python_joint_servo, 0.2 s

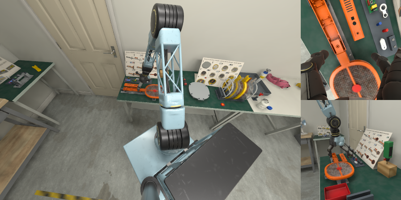R joints 29 43 10 112 13 16 30, 692 -192 90, 23 10 -97, 42 -91 1, 122, tips 0 -75 176, 30 123 158, 0 70 178, -30 125 157. Torso joints 572. Camera 0 163 913, 47 -32 -82, -55 -83 0
arm.servo_j([0.503, 0.743, 0.169, 1.951, 0.232, 0.282, 0.530])
arm.gripper.move(0.122)
arm.move_thumb(0.000, -0.075, 0.176)
arm.move_index(0.030, 0.123, 0.158)
arm.move_middle(0.000, 0.070, 0.178)
arm.move_ring(-0.030, 0.125, 0.157)
torso.move(0.572)

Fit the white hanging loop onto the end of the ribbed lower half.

arm.servo_j([0.461, 0.754, 0.133, 1.936, 0.311, 0.240, 0.642])
arm.gripper.move(0.106)
arm.move_thumb(0.000, -0.068, 0.176)
arm.move_index(0.030, 0.125, 0.157)
arm.move_middle(0.000, 0.060, 0.178)
arm.move_ring(-0.030, 0.124, 0.157)
